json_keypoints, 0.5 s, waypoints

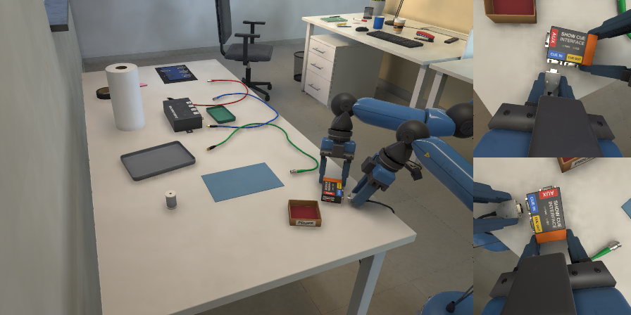R 629 -31 20, -4 34 -94, 99 14 0, 54. L 548 26 27, 40 6 -91, 14 -99 0, 30. Base. Camera 568 894 643, 32 -79 -53, -93 -38 1
{"right": {"points": [634.1, -72.1, 132.7, 592.0, -36.5, 19.9, 665.6, -26.3, 20.1]}, "left": {"points": [500.4, 19.4, 136.7, 551.7, 1.8, 26.8, 544.8, 51.1, 27.0]}, "base": [0.0, 0.0, 0.000]}

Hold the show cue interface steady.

{"right": {"points": [634.0, -71.3, 130.4, 596.7, -35.0, 17.6, 660.6, -26.1, 17.7]}, "left": {"points": [500.8, 19.7, 136.5, 550.1, 16.7, 26.7, 547.3, 36.5, 26.7]}}
